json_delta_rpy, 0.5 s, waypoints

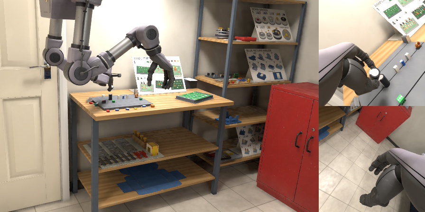R 313 -288 283, -21 -5 -98, 98 0 -21, 60, tips 15 9 125, 24 84 126, 5 84 125, -14 85 122, -36 84 110. L 378 425 109, 19 30 -93, -36 -86 -36, 9, tips 14 -30 124, 22 -64 125, 5 -45 63, -12 -43 56, -28 -40 51. Base. Camera -358 -1441 564, 49 83 -27, 87 -50 6

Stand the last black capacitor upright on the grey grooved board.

{"right": {"position": {"x": 0.7, "y": 0.8, "z": 0.1}, "rotation": {"roll": 0.1, "pitch": 0.0, "yaw": 0.0}, "grip": 0.63, "thumb": {"thumb_x": 0.1, "thumb_y": -0.4, "thumb_z": 0.0}, "index": {"index_x": 0.1, "index_y": 0.2, "index_z": 0.0}, "middle": {"middle_x": 0.0, "middle_y": -0.6, "middle_z": 0.0}, "ring": {"ring_x": -0.5, "ring_y": 0.7, "ring_z": 0.0}, "little": {"little_x": 0.1, "little_y": -0.1, "little_z": 0.1}}, "left": {"position": {"x": 114.3, "y": -24.8, "z": 14.7}, "rotation": {"roll": -31.8, "pitch": -17.4, "yaw": 29.5}, "grip": 0.00, "thumb": {"thumb_x": 3.7, "thumb_y": -15.9, "thumb_z": -5.0}, "index": {"index_x": -0.8, "index_y": 14.9, "index_z": -5.3}, "middle": {"middle_x": 0.0, "middle_y": -0.1, "middle_z": 0.0}, "ring": {"ring_x": 0.2, "ring_y": 0.7, "ring_z": 0.0}, "little": {"little_x": 0.4, "little_y": 0.7, "little_z": 0.0}}, "base": {"forward": -0.2, "left": -0.5, "turn_left": 0.0}}
